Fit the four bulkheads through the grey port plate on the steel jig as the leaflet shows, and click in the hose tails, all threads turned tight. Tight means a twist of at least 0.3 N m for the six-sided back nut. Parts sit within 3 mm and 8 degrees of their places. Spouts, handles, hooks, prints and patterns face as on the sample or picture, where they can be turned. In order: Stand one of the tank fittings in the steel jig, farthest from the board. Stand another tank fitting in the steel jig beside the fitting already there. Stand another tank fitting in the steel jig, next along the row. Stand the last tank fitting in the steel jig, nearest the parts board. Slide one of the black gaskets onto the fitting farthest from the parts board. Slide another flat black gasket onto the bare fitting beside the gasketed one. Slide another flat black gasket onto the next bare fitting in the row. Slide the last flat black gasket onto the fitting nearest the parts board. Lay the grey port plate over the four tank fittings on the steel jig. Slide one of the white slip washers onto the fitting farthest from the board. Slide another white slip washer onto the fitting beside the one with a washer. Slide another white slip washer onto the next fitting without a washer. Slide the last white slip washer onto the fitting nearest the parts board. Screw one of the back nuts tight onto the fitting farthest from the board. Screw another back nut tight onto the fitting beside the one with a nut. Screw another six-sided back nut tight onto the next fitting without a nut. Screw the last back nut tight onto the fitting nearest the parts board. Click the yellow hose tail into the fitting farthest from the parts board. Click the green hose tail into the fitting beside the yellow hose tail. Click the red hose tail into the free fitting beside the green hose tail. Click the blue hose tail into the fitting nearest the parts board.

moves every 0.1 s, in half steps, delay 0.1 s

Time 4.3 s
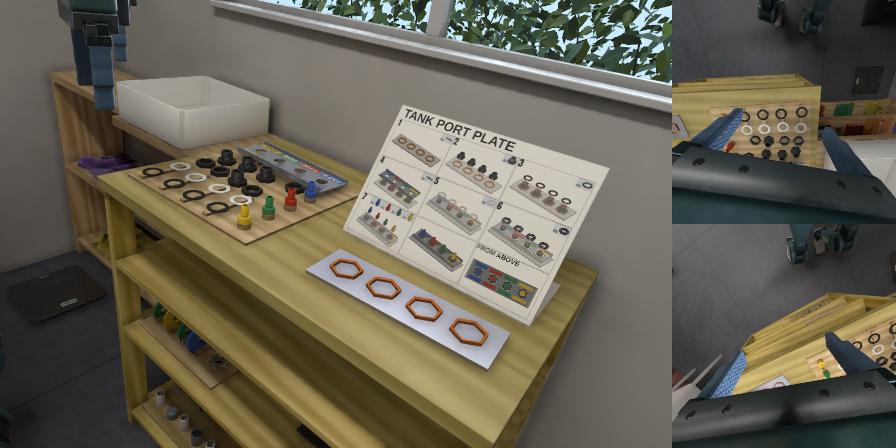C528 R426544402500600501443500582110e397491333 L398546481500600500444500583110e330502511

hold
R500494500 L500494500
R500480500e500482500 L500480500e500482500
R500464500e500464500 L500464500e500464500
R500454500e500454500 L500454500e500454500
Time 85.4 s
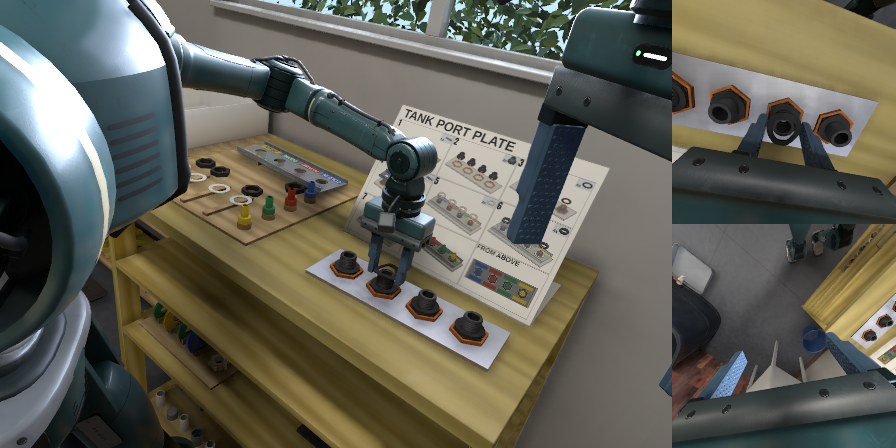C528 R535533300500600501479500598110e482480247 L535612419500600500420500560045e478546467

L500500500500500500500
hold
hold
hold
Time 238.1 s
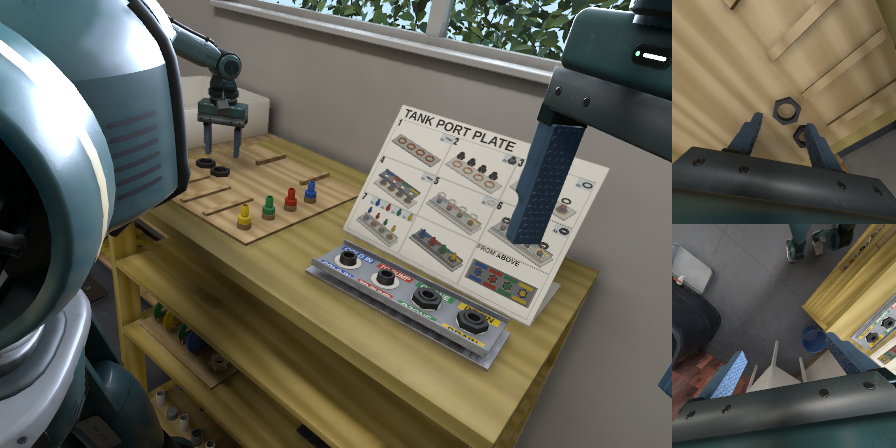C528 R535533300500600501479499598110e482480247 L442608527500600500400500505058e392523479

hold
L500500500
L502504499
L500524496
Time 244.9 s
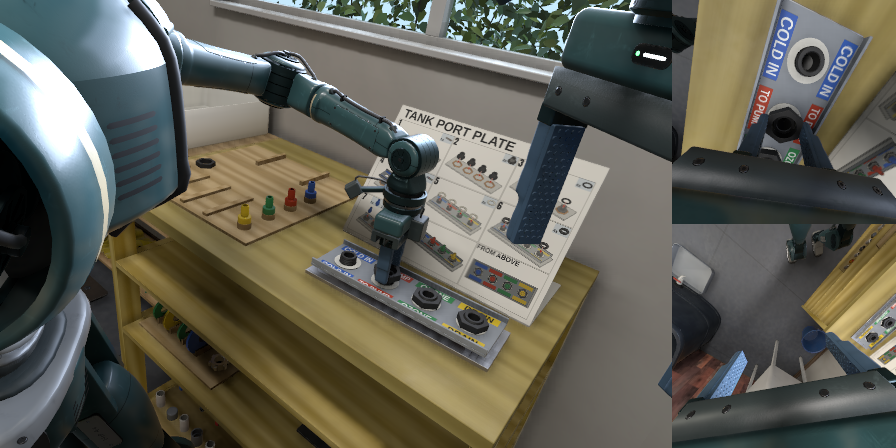C528 R535533300500600501479500598110e482480247 L536610419500600500557500582043e478544467

L499500498500610500500
L499500498500610500500
L499498498500610500500e501488502
L499498498500610500500
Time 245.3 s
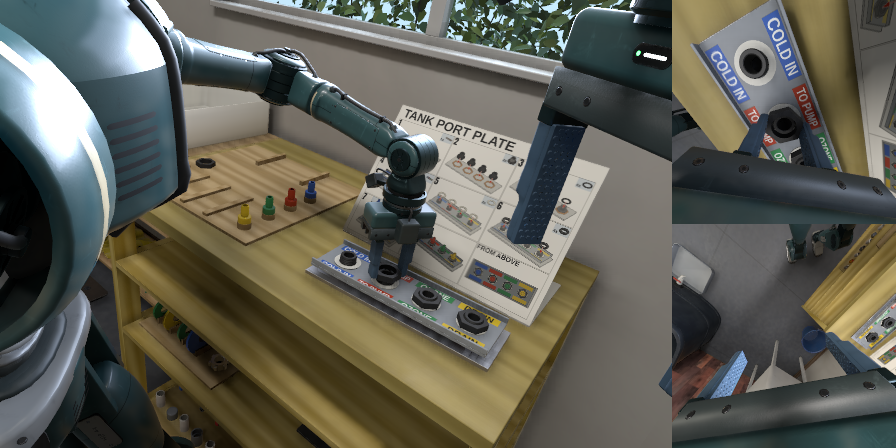C528 R535533300500600501479500598110e482480247 L536610419500600500599500517043e479543467

L499498498500610500500
L499498498500610500500
L500498500500610500500
L500498500500610500500e499488503
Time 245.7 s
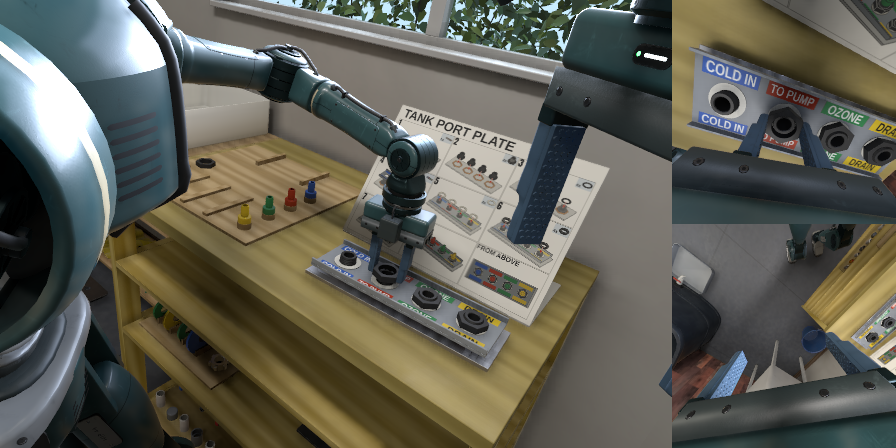C528 R535533300500600501479500598110e482480247 L535611419500600500581500442043e479541467

L500498500499610498500
L500498500499610498500
L500498500500610500500
L502498499500602500500e502494499
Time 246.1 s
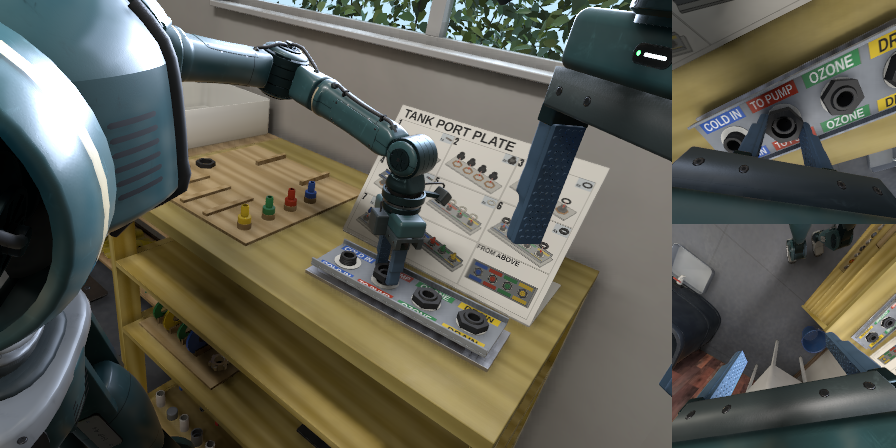C528 R535533300500600500479500598110e482480247 L535611419500600500515500401043e479540467

L502498499499566498500
L502498499499526498500
hold
hold
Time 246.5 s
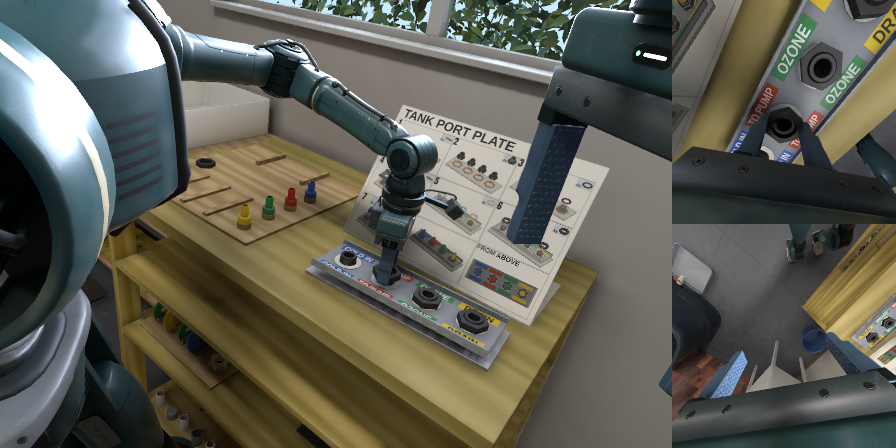C528 R535533300500600501479500598110e482480247 L535611419500600500467500406043e479539467

L502498499499500498512
hold
hold
hold
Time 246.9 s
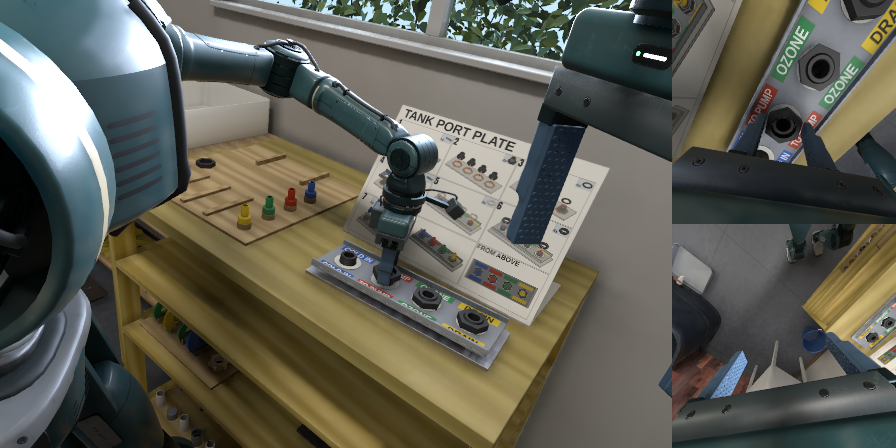C528 R535533300500600501479499598110e482480247 L536610419500600500467500406054e479539467

L498502501500492500500
L498502501500454500500
L500500500500414500500
L500500500500394500500e500500500
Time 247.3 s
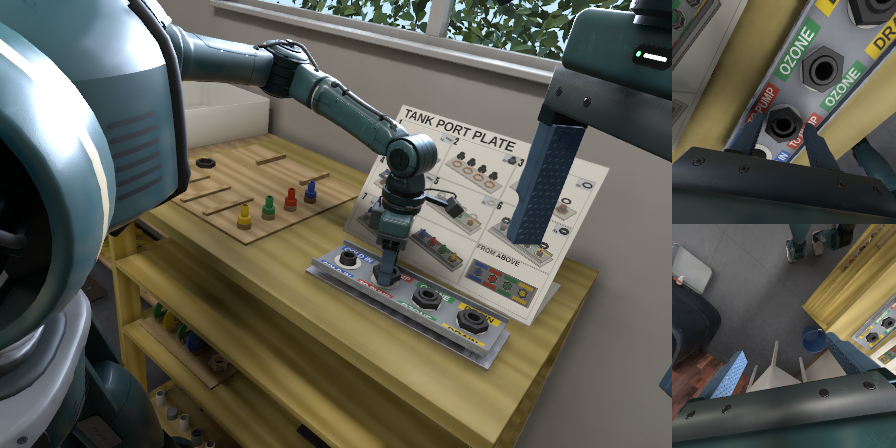C528 R535533300500600501479499598110e482480247 L535610419501600500479500402055e479540467

L500500500500390500500
L500500500498388501500
L500502500498388501500
L500500500500388500500e500500500
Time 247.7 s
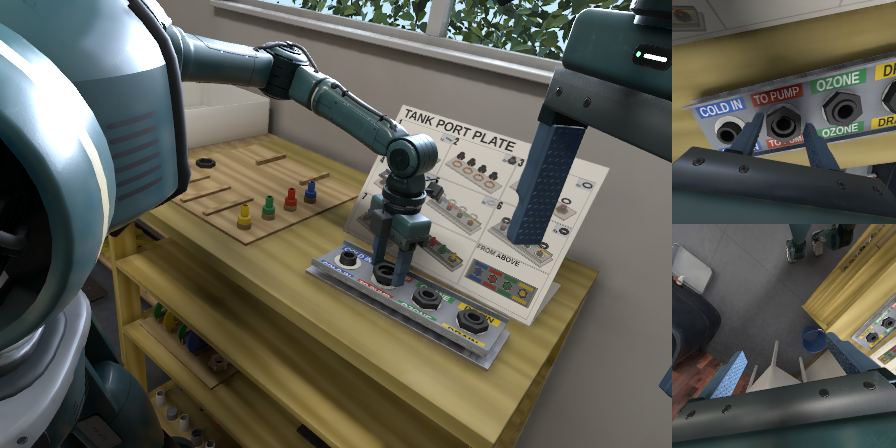C528 R535533300500600501479499598110e482480247 L536610419500600500554500416055e479541467

L500500500500388500500
L500500500500388500500
L498500501500390500500
L500500500499390498500
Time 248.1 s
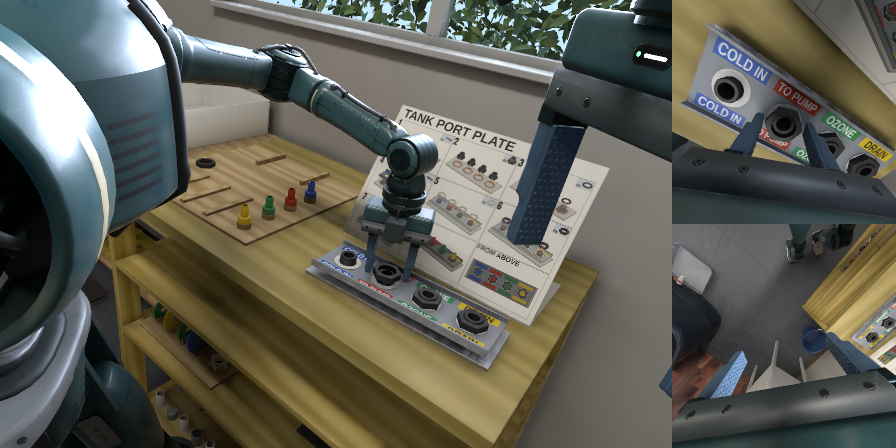C528 R535533300500600501479499598110e482480247 L536611419500600500598500481055e479542467

L500500500497388499500e498504501
L500500500498388501500
L500500500498388501500
L500500500500388500500
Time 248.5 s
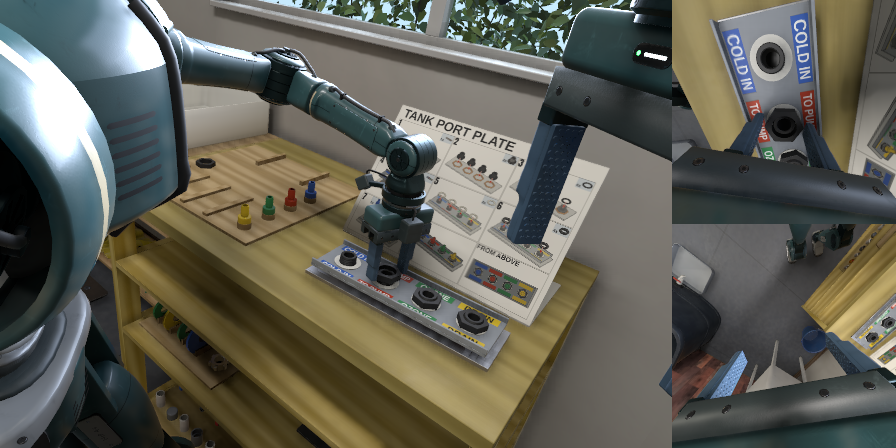C528 R535533300500600501479500598110e482480247 L536610419500600500582500558055e478543467

L500500500500388500500e498502501
L500500500500390500500
L500500500500390500500
L500500500500388500500
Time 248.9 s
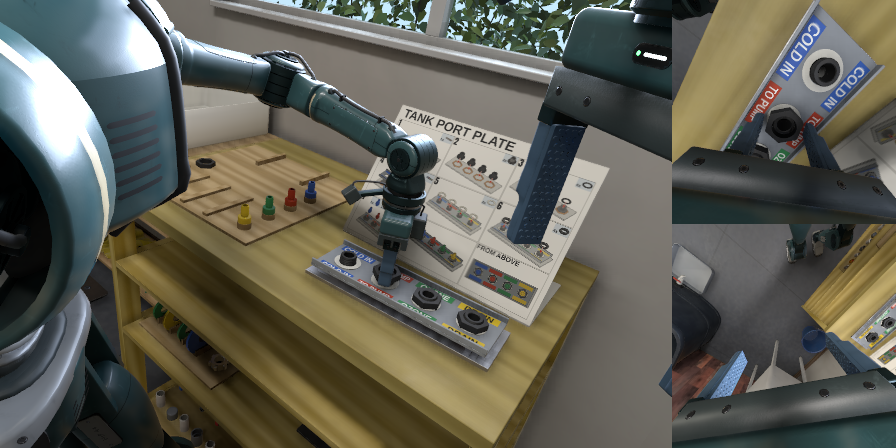C528 R535533300500600501479500598110e482480247 L535610419500600500515500599055e478544467

L500500500497388499500e498506501
L500500500497388499500
L500500500500388500500
L500502500500390500500
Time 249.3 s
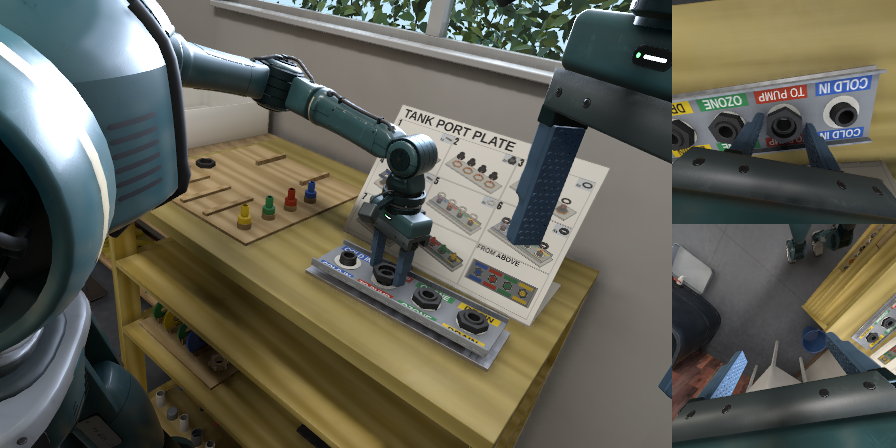C528 R535533300500600501479499598110e482480247 L536610419500600500439500579055e477546467

L500502500500390500500e497508499
L500500500500388500500
L500498500499396498500
L500500500499434498500
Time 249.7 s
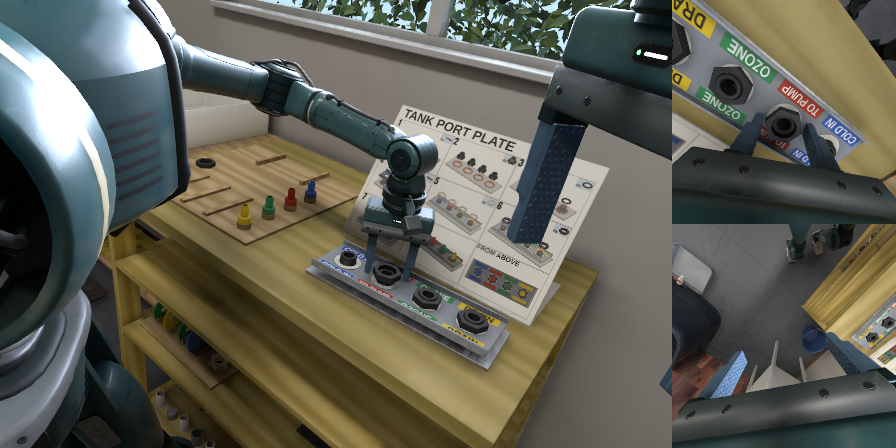C528 R535533300500600501479500598110e482480247 L536610419500600500401500511055e477548466

L500500500500474500500
hold
L500500500500500500481
hold
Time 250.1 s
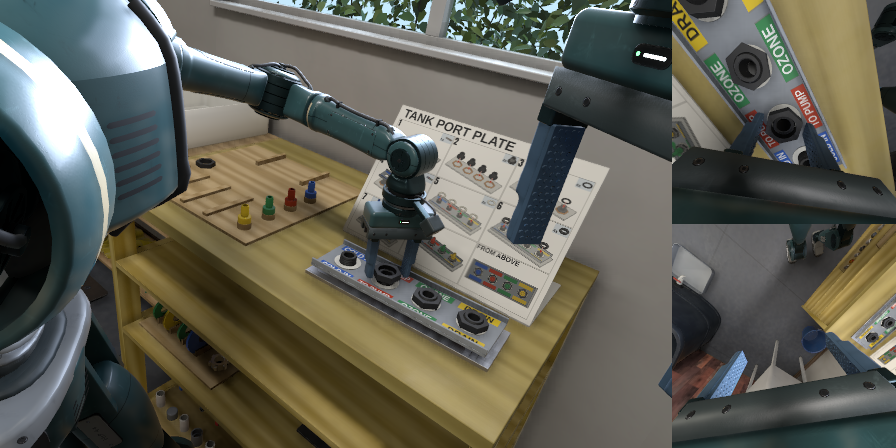C528 R535533300500600501479500598110e482480247 L536610419500600500402500481055e477550466

hold
hold
L500500500500508500500
L500500500500544500492e503490501
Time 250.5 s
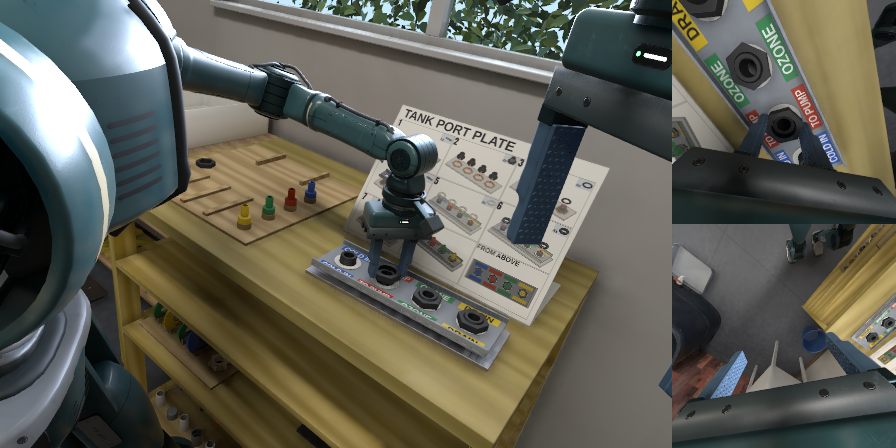C528 R535533300500600501479499598110e482480247 L536610419501600500402501481043e477550466

L500500500500586500500
L500500500500608500500
L500500500500612500500
L500500500503612501500e504488500
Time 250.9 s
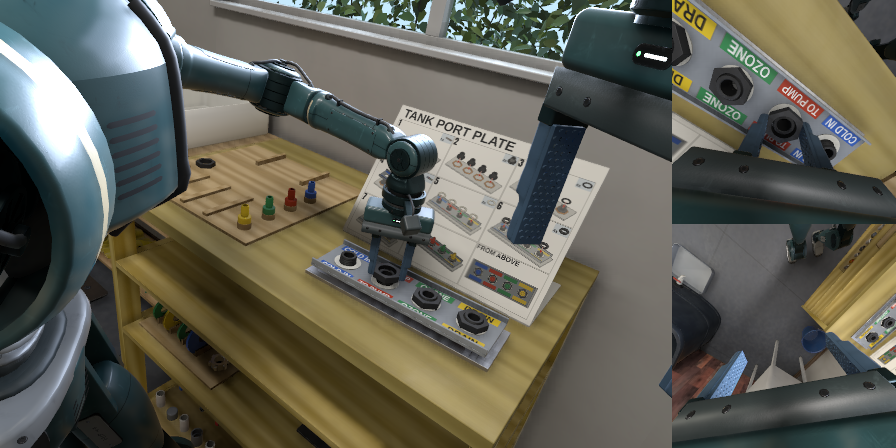C528 R535533300500600501479499598110e482480247 L536611419501600500405501532043e477548467

L500500500503610501500
L500500500500610500500
L500502500500612500500
L500500500502612499500e503486501
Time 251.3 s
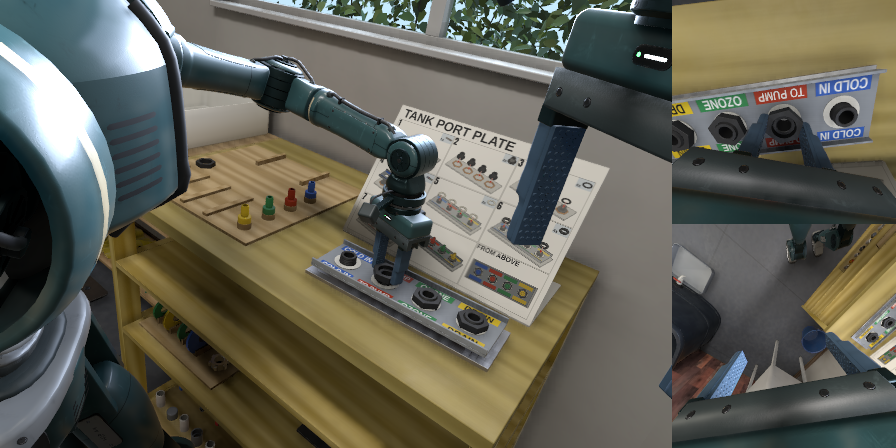C528 R535533300500600501479499598110e482480247 L536611419500600500456500590043e477546467

L500500500502612499500
L500500500502612499500
L502500499502612499500
L502500499502612499500
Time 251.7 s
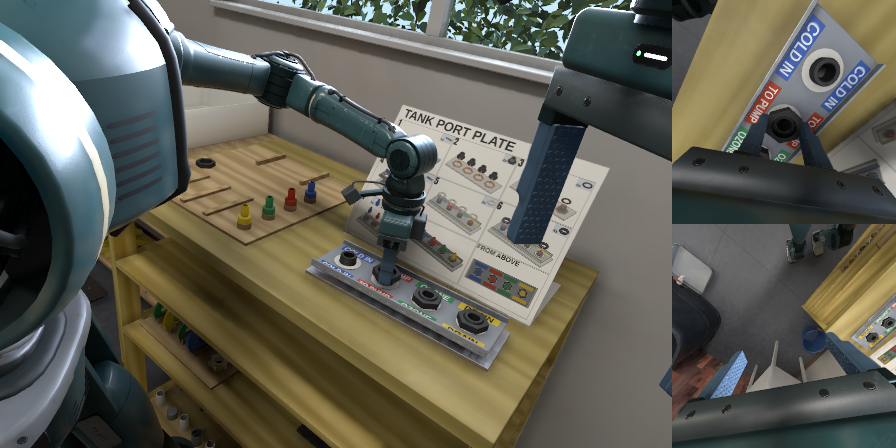C528 R535533300500600501479500598110e482480247 L535611419500600500535500594043e478544467

L502500499502612499500e506490498
L502500499500612500500
L502500499500612500500
L502500499501612497500e501490502
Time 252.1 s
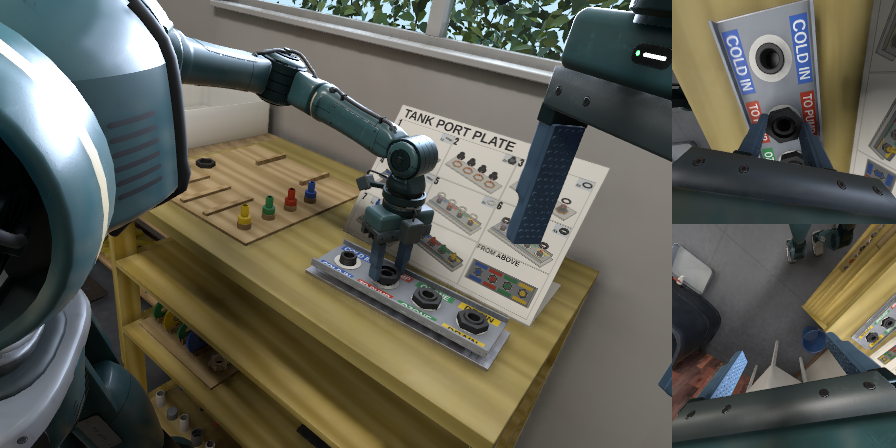C528 R535533300500600501479500598110e482480247 L535611419500600500592500540043e478543467

L501500497501612497500
L502500499500612500500
L502500499500612500500
L501500497499610498500e499490503
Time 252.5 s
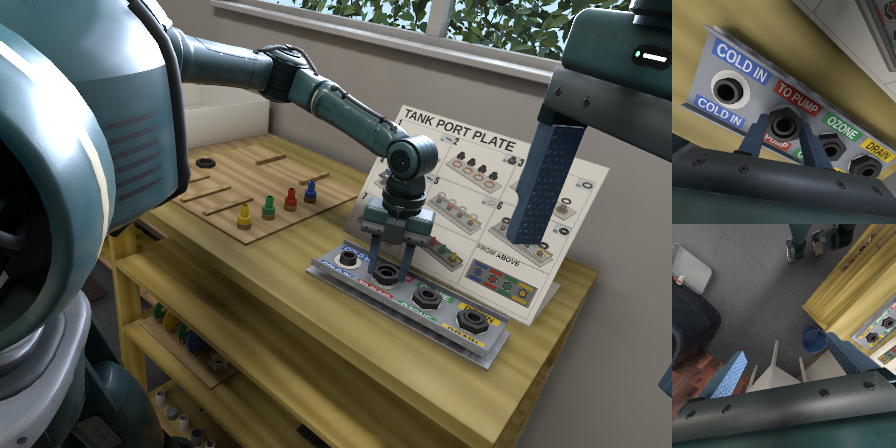C528 R535533300500600501479499598110e482480247 L535611419500600501592501461043e479541467

L501500497499612498500
L501500497499612498500
L501500497499612498500
L501500497500612500500
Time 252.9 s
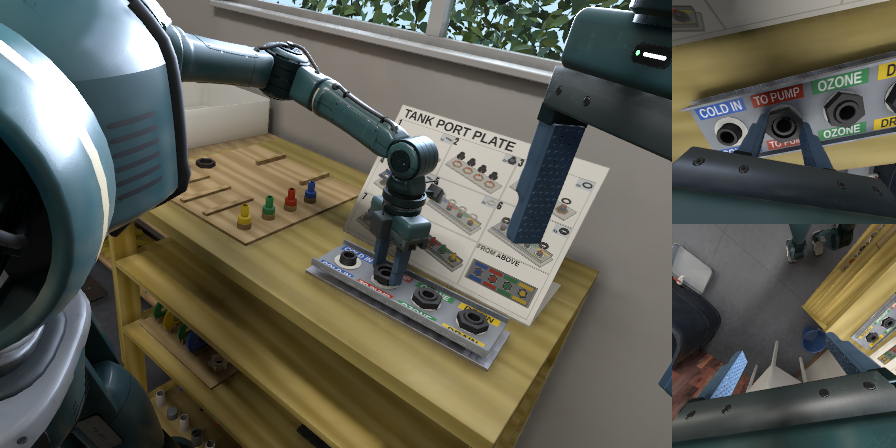C528 R535533300500600501479500598110e482480247 L535611419500600501536501407043e479540467

L501500497500604500500e502494499
L501500497499568498500
hold
hold
